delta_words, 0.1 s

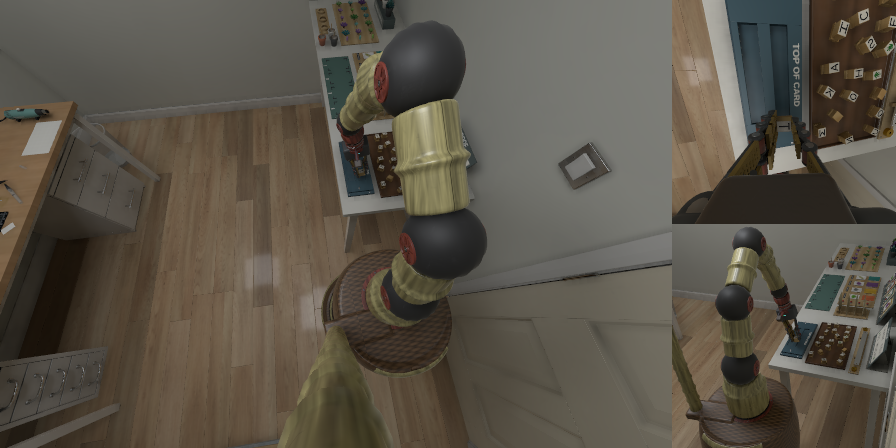R 107 794 556, 23 97 4, 96 -23 13, 21. Base. Camera 869, 0 93 37, 100 0 0

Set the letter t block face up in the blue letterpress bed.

R right 1 down 4 close 8 B500500500
